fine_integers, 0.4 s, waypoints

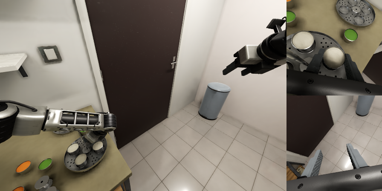R 469 -417 406, 69 -18 -71, -26 -97 0, 57. L 524 215 74, 33 63 -70, 89 -46 0, 46. Base. Camera 129 -12 542, 84 -12 -53, -14 -99 0
46865,-41651,40600,27891,-3648,11601,5709,52429,21503,7415,-22082,-13415,-9218,4618,0,0,0

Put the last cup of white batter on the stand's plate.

46855,-41659,40603,27886,-3735,11494,5710,52367,21453,6800,-22055,-13456,-9198,5718,0,1,4
